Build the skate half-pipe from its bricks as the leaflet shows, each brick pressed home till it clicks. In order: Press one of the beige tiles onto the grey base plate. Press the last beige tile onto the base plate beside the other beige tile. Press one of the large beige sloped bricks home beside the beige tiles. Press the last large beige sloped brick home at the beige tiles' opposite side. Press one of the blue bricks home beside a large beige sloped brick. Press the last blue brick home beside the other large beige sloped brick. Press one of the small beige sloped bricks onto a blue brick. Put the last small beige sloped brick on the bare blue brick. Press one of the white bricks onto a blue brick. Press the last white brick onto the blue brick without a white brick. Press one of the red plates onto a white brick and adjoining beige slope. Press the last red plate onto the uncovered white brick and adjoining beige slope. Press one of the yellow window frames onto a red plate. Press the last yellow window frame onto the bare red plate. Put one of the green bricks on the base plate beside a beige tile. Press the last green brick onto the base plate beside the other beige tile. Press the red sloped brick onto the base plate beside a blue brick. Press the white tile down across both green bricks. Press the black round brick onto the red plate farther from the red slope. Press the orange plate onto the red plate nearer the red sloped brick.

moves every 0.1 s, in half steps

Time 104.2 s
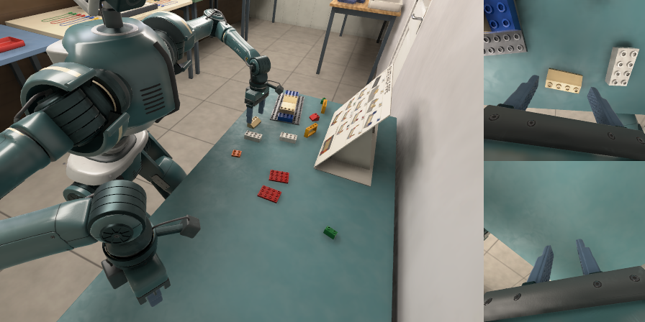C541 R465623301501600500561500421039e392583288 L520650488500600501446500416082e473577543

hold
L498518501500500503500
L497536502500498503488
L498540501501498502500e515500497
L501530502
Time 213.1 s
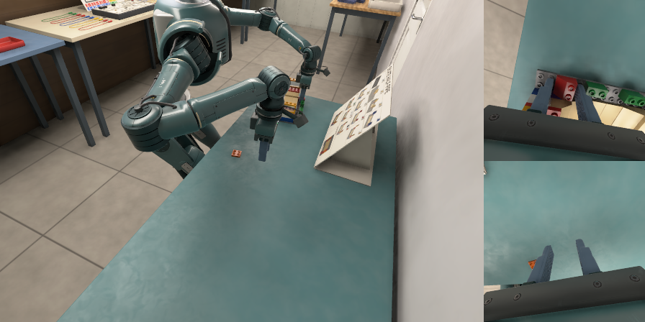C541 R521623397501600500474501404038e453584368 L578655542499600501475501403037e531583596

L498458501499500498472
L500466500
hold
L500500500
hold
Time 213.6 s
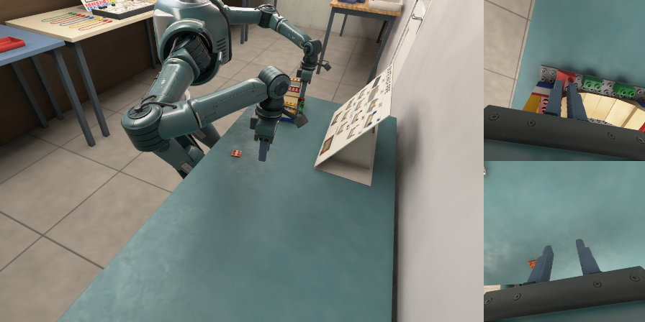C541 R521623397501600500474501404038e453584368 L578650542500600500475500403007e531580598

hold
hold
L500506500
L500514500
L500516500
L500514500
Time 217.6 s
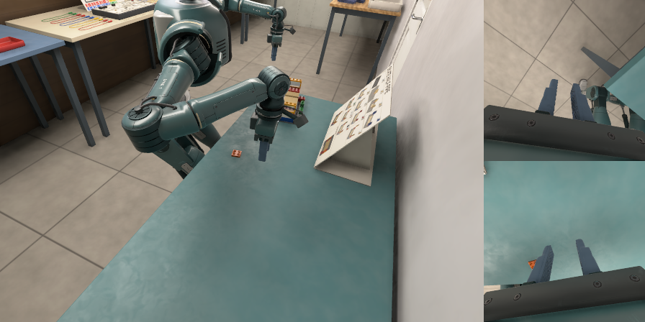C541 R521623397501600500474501404038e453585368 L547636614499600501502501400023e477575635

B500503492
B500508479
R500500500 B500515463
B501520449
B502525438
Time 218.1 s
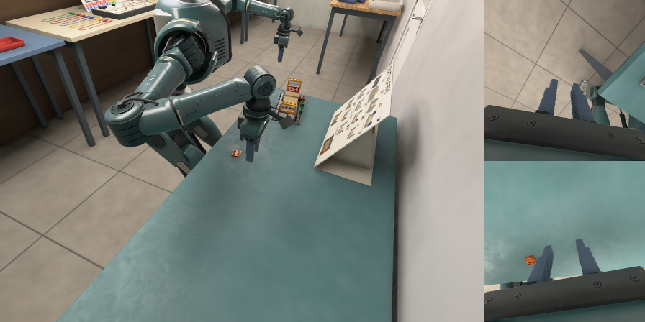C541 R511623396501600500464501407038e440585374 L558635610499600501492501400023e490575638

B502527431
B502529427
B502529427
B502527431
B502524439
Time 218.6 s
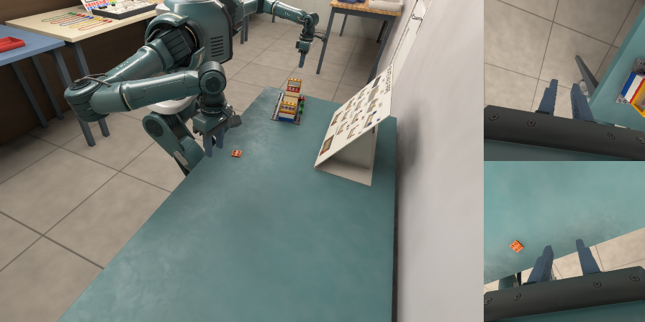C541 R483623399501600500441501419038e409585397 L585636593499600501467501406023e526575638

B501519450
B501514463
B500508478
hold
B500500499
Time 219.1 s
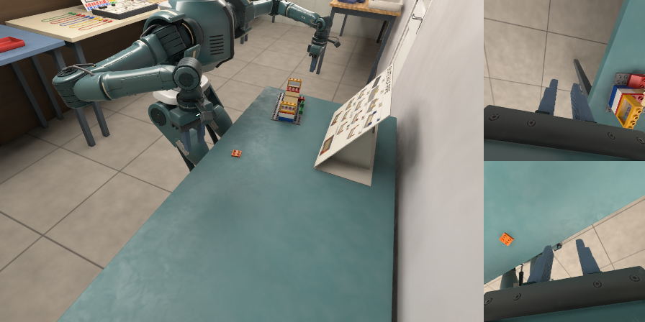C541 R471623403501600500432501427038e397585409 L595636583499600501456501410023e542575635

B500501498
B500502496
B500503494
B500503493
B500503491
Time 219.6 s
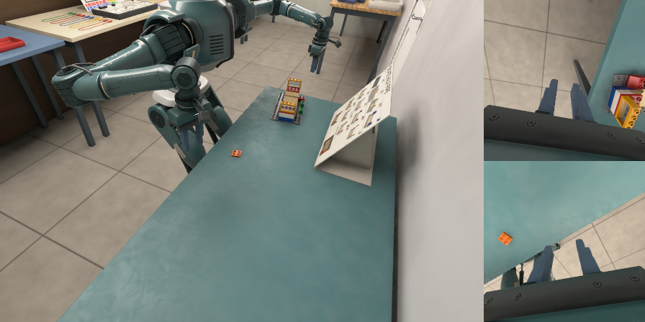C541 R470623403501600500431501428038e396585411 L596636582499600501455501411023e544575634

B500504490
B500505488
B500505487
B500505486
B500506486
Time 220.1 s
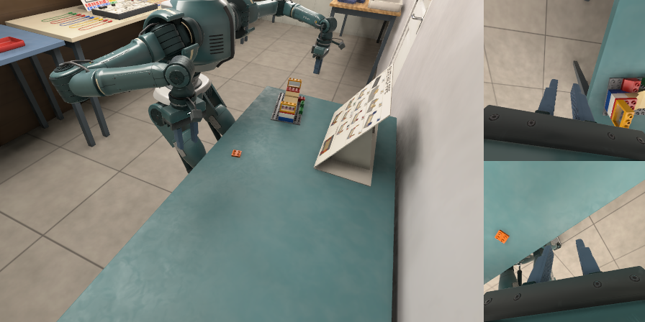C541 R466623405501600500428501430038e392585416 L599636579499600501451501413023e550575632

B500506485
B501506484
B501507483
B500507482
B500507482
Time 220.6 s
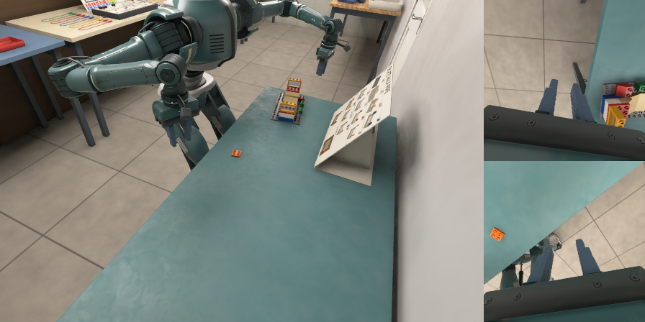C541 R460623408501600500424501435038e387585423 L604636572499600501445501416023e558575630

B500507482
B500507482
B500507482
B500507482
B500507482
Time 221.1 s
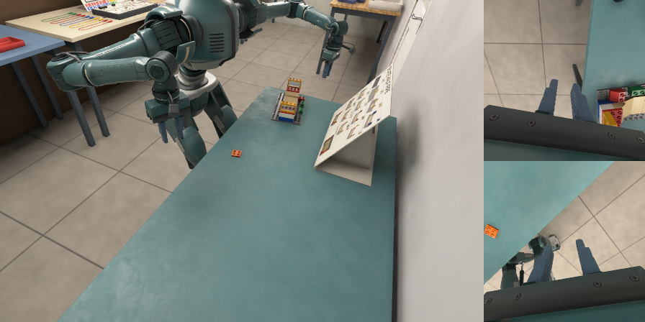C541 R453623411501600500420501441038e382585431 L609636566500600501440501420023e566575626

B500507483
B500507484
B500506485
B500506485
B500505486
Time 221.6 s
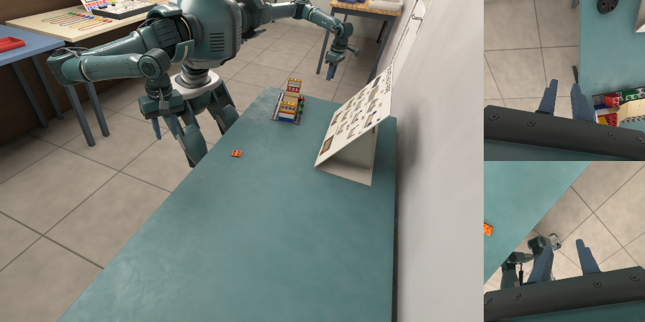C541 R448623415501600500416501446038e378585439 L612636560500600501435501424023e574575623

B500505487
B501504488
B501504490
B500504491
B500503492
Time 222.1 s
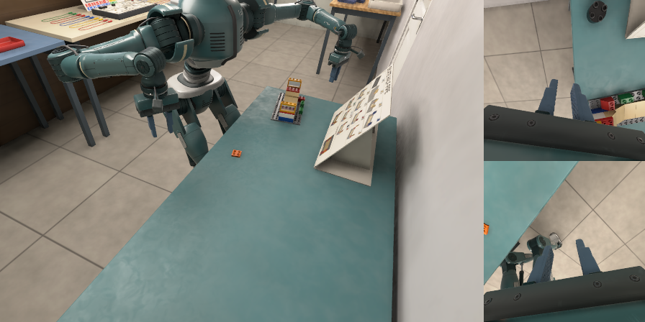C541 R445623417501600500414501449038e376585444 L615636555500600501432501427023e579575620

B500502494
B500502496
B500502497
hold
hold
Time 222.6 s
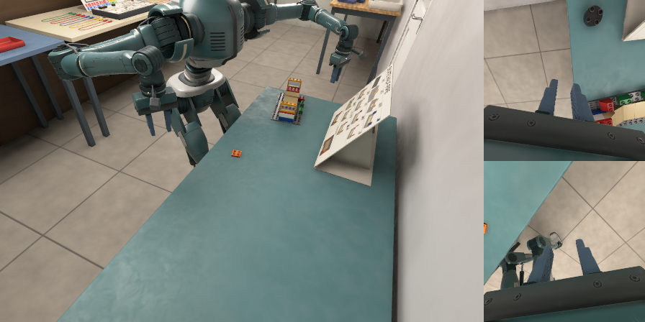C541 R444623419501600500413501450038e375585447 L616636554500600501431501428023e581575619

hold
hold
hold
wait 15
B502498493
B505494479
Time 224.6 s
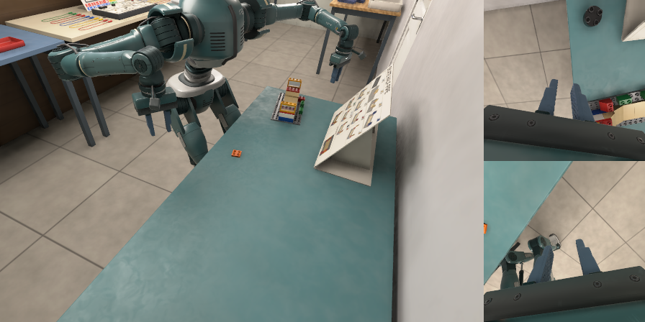C541 R443623418501600500413500451038e374585447 L616636553500600501431501428023e581575618

B507491466
B508490465
B505493477
hold
hold
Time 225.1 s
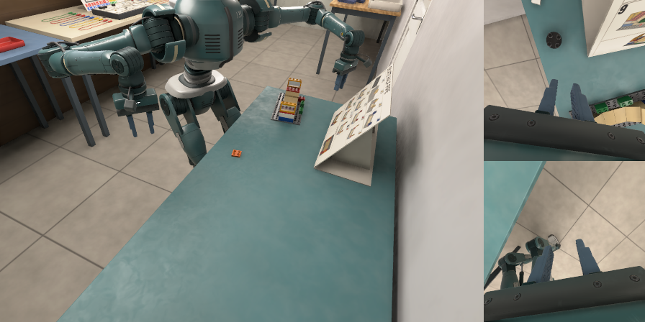C541 R431623416501600500409501459038e365585451 L615635534500600501424501435023e587575602

hold
hold
hold
hold
L532488504
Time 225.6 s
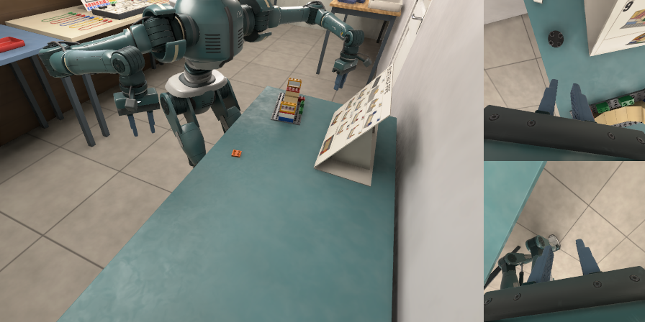C541 R431623417501600500409501459038e366585451 L616635535500600501424501434023e587575603

L566476506
L591482503
L603494499
L609508493
L608520486
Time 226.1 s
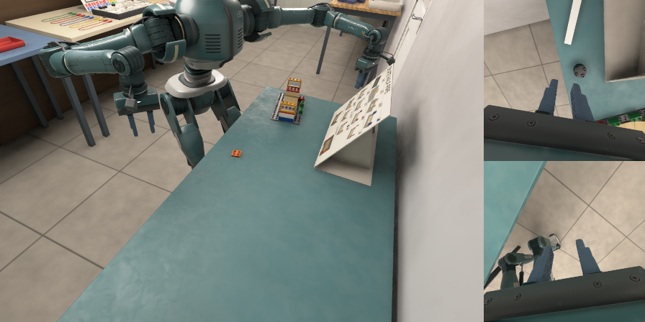C541 R431623417501600500409501459038e366585451 L639633536499600501425500434023e592574593

L600534472
L584546456
L557560439
L530568429498500497500
L505562432
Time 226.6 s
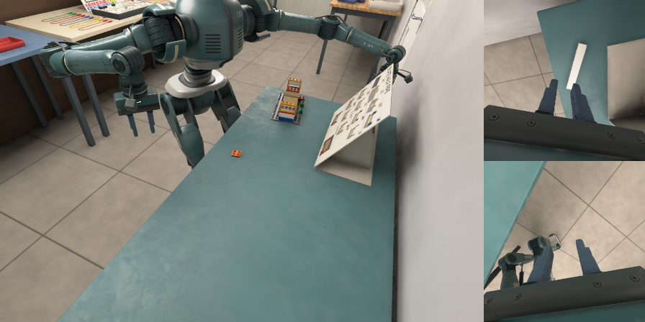C541 R431623417501600500409501459038e366585451 L658647522499600500425500434023e597580565

L491548447
L491526470
L496510488
hold
hold
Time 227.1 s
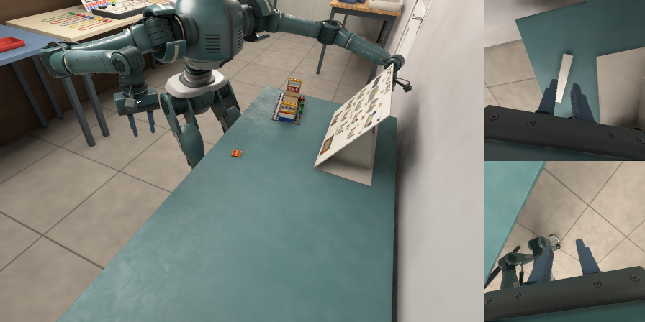C541 R431623417501600500409501459038e366585451 L656652516500600500425500434023e596583559

L505508504
L507518507
L505522504
L503520500502500499500
L500512500
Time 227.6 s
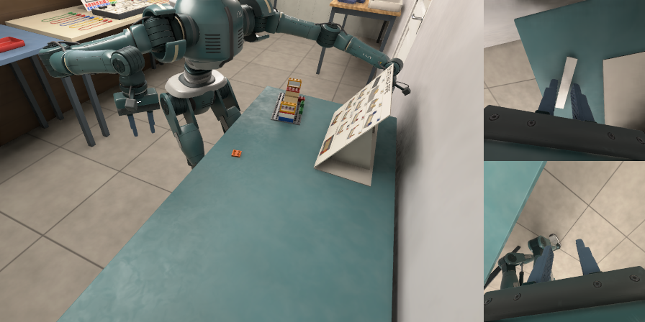C541 R431623417501600500409501459038e366585451 L657656517500600501425501434023e596585557

hold
hold
L501500502500500500485
hold
hold
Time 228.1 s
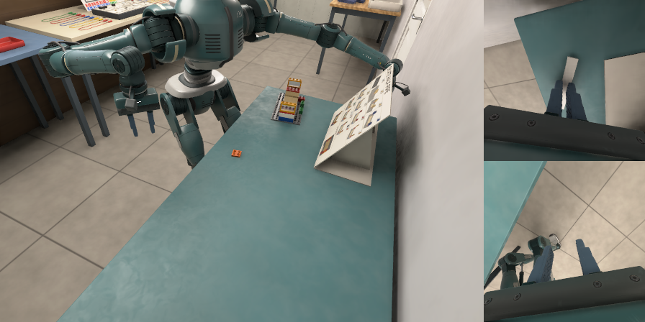C541 R431623417501600500409501459038e366585451 L657656517500600501425501434006e596586557

hold
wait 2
L499500498500500500516
hold
L500500500
hold
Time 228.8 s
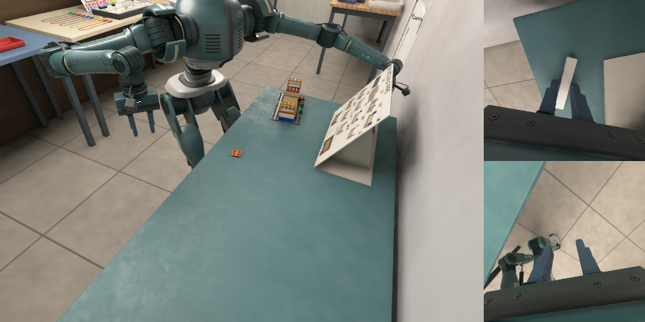C541 R431623417501600500409501459038e366585451 L657656517500600501425501434022e596586557

hold
hold
L500494500
L500482500
L500478500
hold
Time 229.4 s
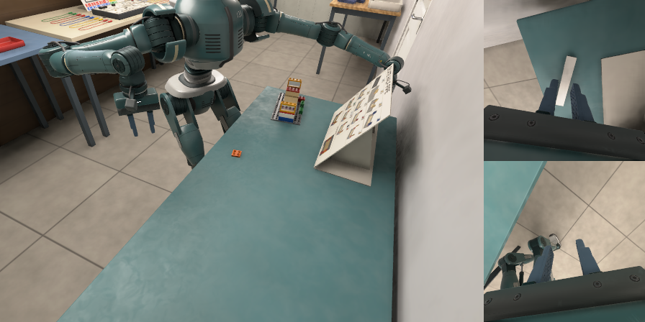C541 R431623417501600500409501459038e366585451 L657654517501600501425501434022e596584558

hold
L500500500
hold
L500506500
L500516500500498500500
L497522500
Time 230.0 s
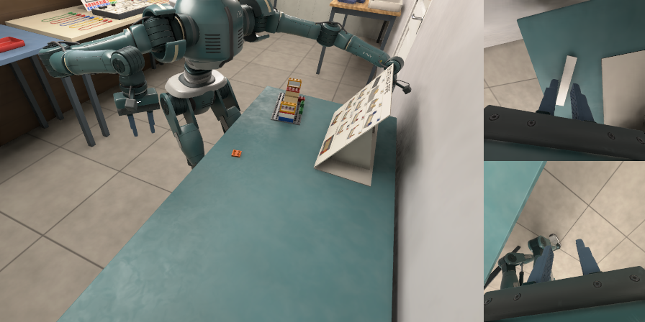C541 R431623417501600500409501459038e366585451 L657655517500600501425501434022e596585558

L497520500
L500514500
hold
L500502500
hold
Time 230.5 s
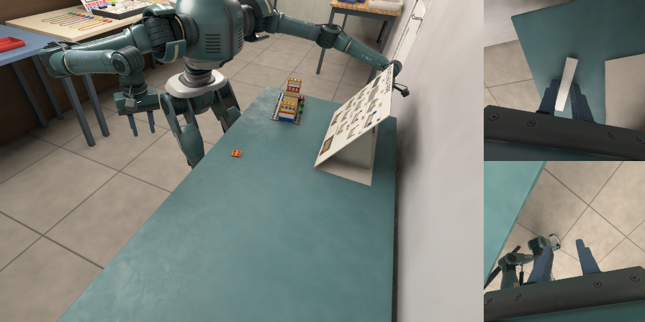C541 R431623417501600500409501459038e366585451 L657658517500600501425501434022e596586557

L500500500500500500486
hold
hold
hold
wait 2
L508486521500506500500
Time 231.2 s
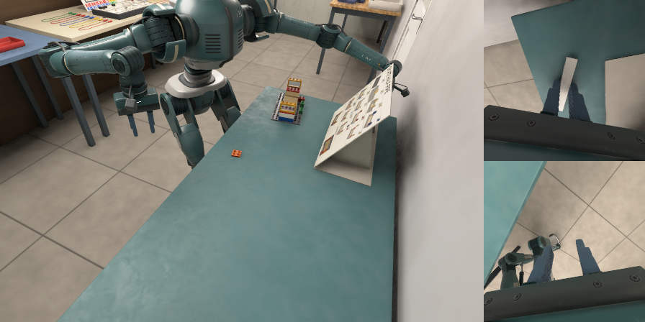C541 R431623417501600500409501459038e366585451 L657658517500600501425501434015e596586557

L518474546500512500500
L522472575500518500500
L517480591500524500500
L493480596500526500500
L463478586498526501500e486472621
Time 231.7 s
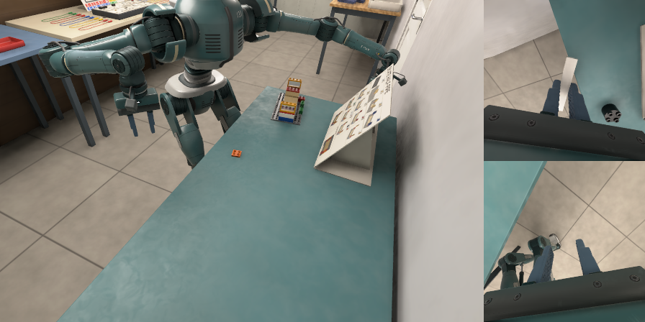C541 R432623417501600500409501459038e366585451 L660652536501600501415501448015e596582573

L431478562500526500500e480470618
L409482534501526502500
L395484509501526502500
L393486496500526503500
L393488486500526503500
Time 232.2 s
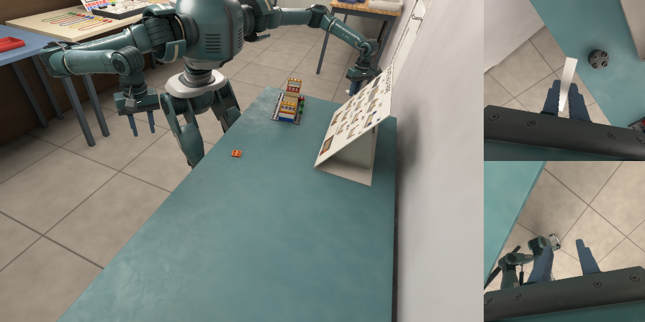C541 R431623417501600500409501459038e366585451 L636647544501600501405501470015e588577600

L396492479500526503500
L397494473501526502500
L396494469501526502500
L397494466501526502500
L398496465501526502500
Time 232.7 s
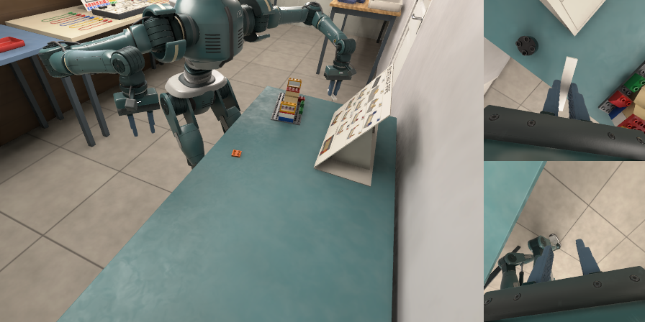C541 R431623417501600500409501459038e366585451 L609645537501600501400501494015e585576606

L400498464500526503500
L400498461500526503500
L400500461501526502500
L405504460501526502500e523504461
L422510467498522501500e520500456
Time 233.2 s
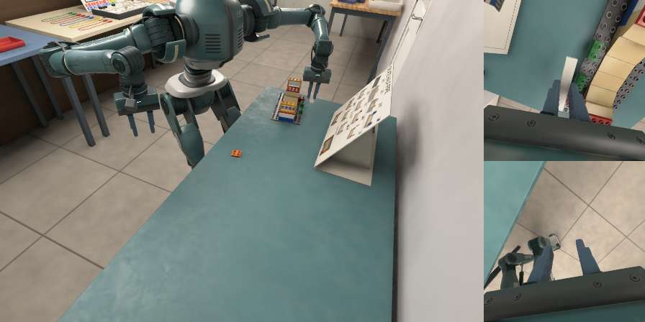C541 R431623417501600500409501459038e366585451 L586645528501600501401500516015e589577599

L442514475498516501500e515506462
L468510486500510500500e510506476
hold
hold
hold
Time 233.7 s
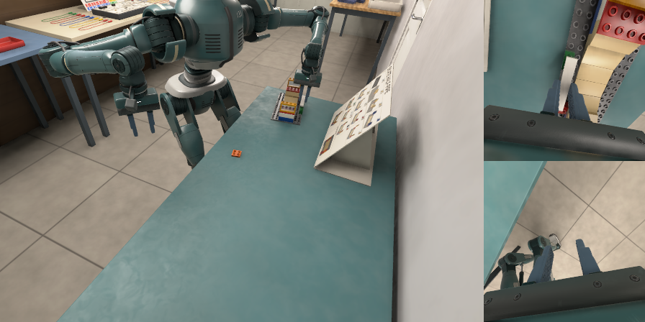C541 R431623417501600500409501459038e366585451 L575647523501600501403500526015e591578594

hold
L499512496
L500524493500498500500
L501522494
L502512499
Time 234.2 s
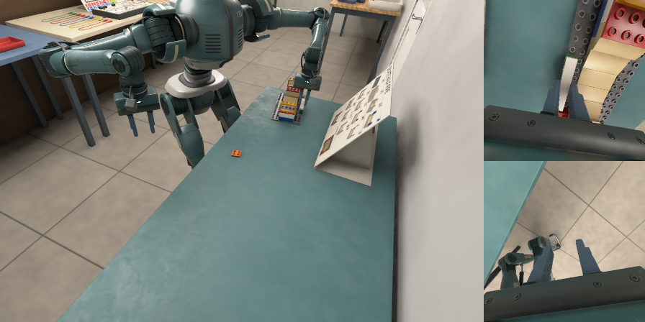C541 R431623417501600500409501459038e366585451 L576650522500600501403500525015e592579592

L500512500
L500516500
L500518500
L500516500
hold
L500514500
L500508500
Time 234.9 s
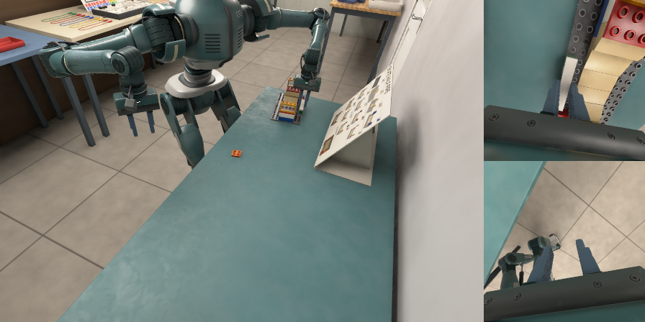C541 R431623417501600500409501459038e366585451 L576651522501600501403501525015e592579592

L500502500
L500500500
hold
hold
L500500500500500500510
L500500500500500500508
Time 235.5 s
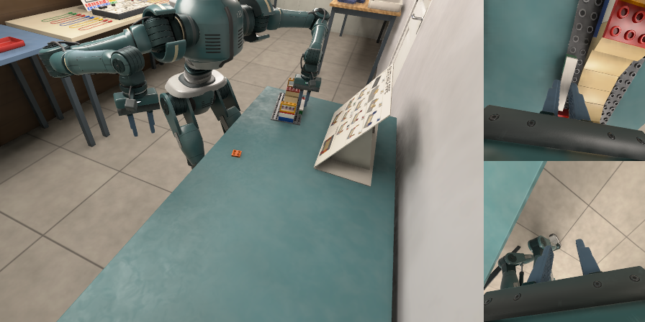C541 R431623417501600500409501459038e366585451 L576651522501600501403500525020e592580592

hold
hold
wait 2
L506484501498490501500
L512472503498478501527
L520474508500470500500
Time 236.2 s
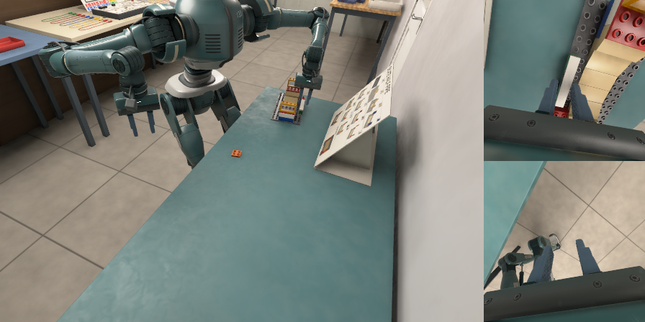C541 R431623417501600500409501459038e366585451 L577648522500600500402500518025e591579594

L527486510502466499500
L530492511500464500500
L530494511500462500500
L530496511500462500500
L531496509500462500500
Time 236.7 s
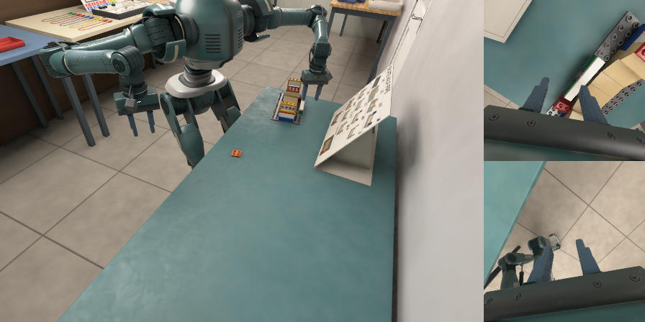C541 R431623417501600500409501459038e366585451 L584646525500600500401500484050e589578598

L531496509500464500500
L530498508500464500500
L530498511500462500500
L530498511500462500500
L531498509500464500500
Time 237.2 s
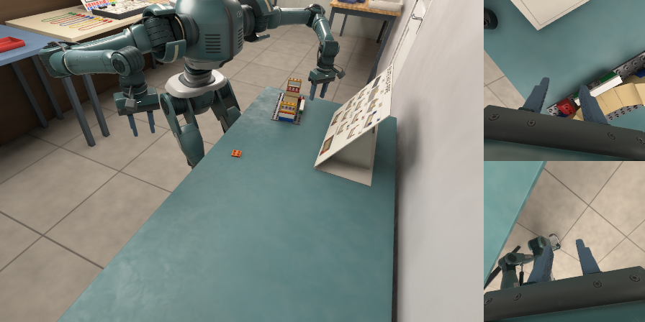C541 R431623417501600500409501459038e366585451 L592645528500600500412500452050e588577601

L530498508500464500500
L530498508500464500500
L531500509500464500500
L531500509502462499500
L530500508502462499500
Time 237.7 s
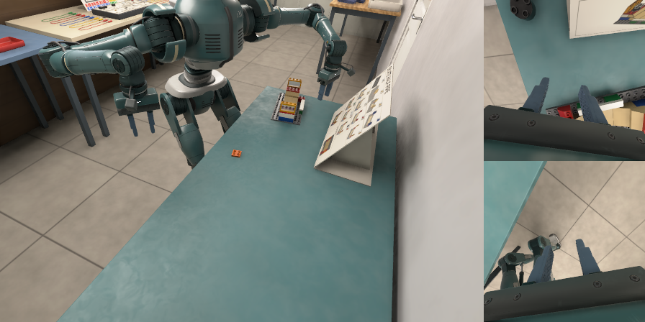C541 R431623417501600500409501459038e366585451 L600645530500600500434500425050e587577602

L532500507500464500500
L532500507500464500500
L530500508500462500500
L530500508500462500500
L533500508500464500500
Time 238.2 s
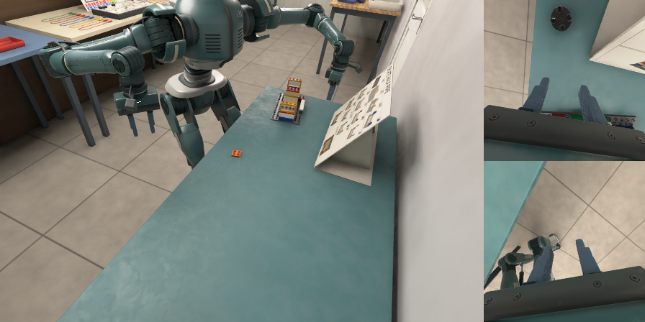C541 R431623417501600500409501459038e366585451 L609645532499600500463500407050e587577602

L532502507500464500500
L531502505500464500500
L531502505500462500500
L532502507502462499500
L531502505502464499500e507494493
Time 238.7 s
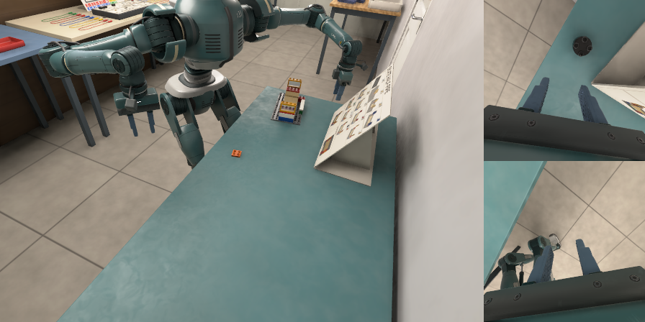C541 R431623417501600500409501459038e366585451 L617645534499600501497501400050e588577601

L532502504500464500500
L533502501499464498500
L531506502500462500500
L530506501500462500500
L530506498500464500500
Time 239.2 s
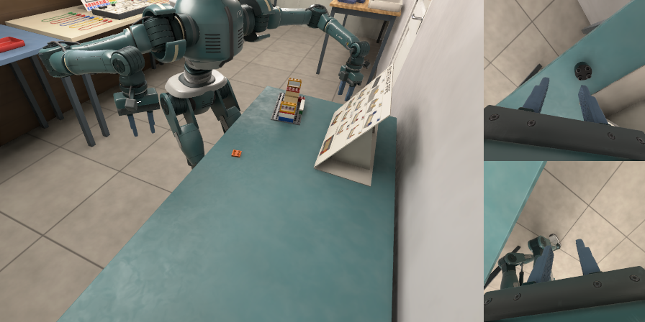C541 R431623417501600500409501459038e366585451 L625646535499600500531501405050e589577598

L531506495500464500500
L527508490502462499500
L522512482502462499500
L510514476500464500500
L500512476500466500500
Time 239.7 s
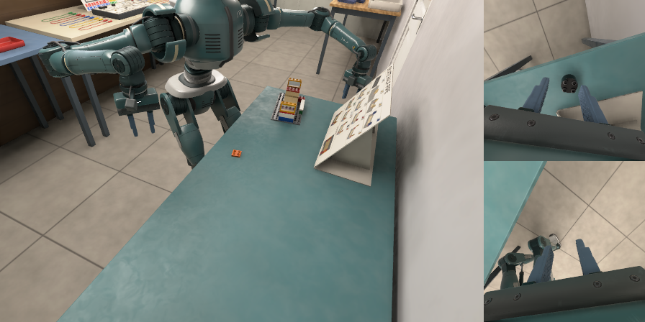C541 R431623417501600500409501459038e366585451 L632649531499600501561501421050e592579592

L498506484499478498500
hold
L500500500500500500500
hold
L500502500
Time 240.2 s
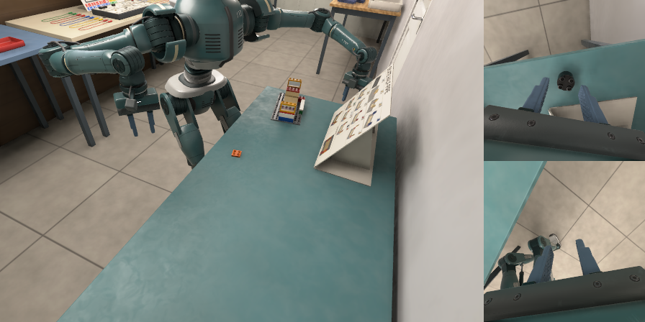C541 R431623417501600500409501459038e366585451 L631650529500600501568501427050e592579591

L500516497
L501532494500500500488
L500536497
L500528500
L500516500
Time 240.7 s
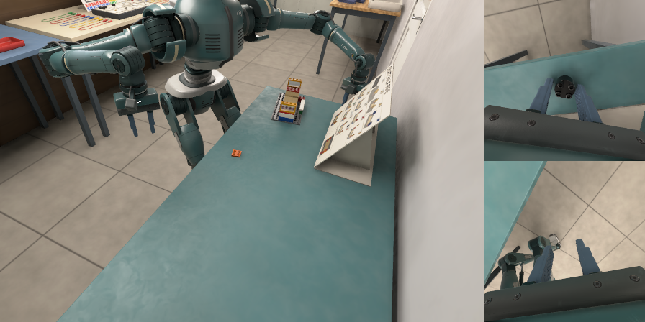C541 R431623417501600500409501459038e366585451 L631657529500600501568501427038e593581589

hold
hold
L500500500499500498485
hold
hold
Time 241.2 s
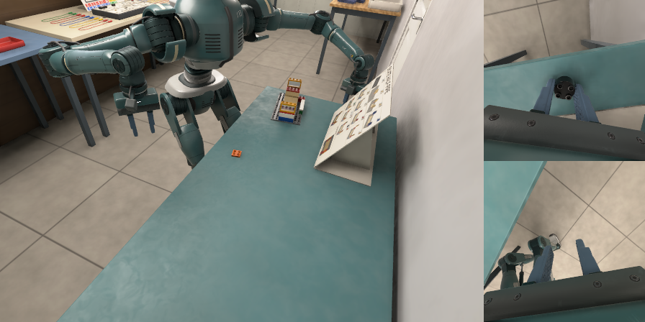C541 R431623417501600500409501459038e366585451 L632657529500600500568500427031e593581589

hold
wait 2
L498468501500494500490
L494436505500486500500
L477418509500478500500
L459420515501474502500
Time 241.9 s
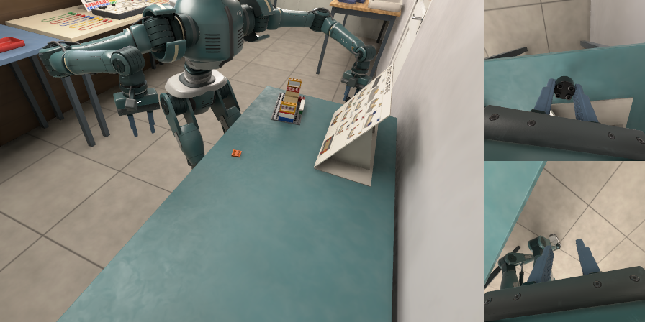C541 R431623417501600500409501459038e366585451 L629646530501600500575500434030e591578593

L439430515501472502500
L425442510501472502500
L414458498501470502500
L411470483501470502500
L414486463501470502500
